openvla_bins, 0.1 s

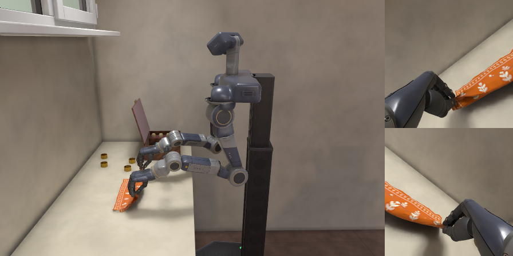R -271 207 1575, -36 89 27, -93 -34 -13, 0, tips 15 36 125, 22 49 125, 5 50 127, -13 47 121, -28 49 110. L -261 285 1317, -36 89 26, 93 34 13, 0, tips 16 -35 123, 21 -48 125, 4 -44 124, -12 -47 122, -28 -49 109. Base. Camera 1542, 0 -96 -29

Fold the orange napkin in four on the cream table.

133 131 129 128 128 128 0 128 128 128 128 128 128 128 128 128 128 128 128 128 128 128 134 132 129 128 128 128 0 128 128 128 128 128 128 128 128 128 128 128 128 128 128 128 128 128 128
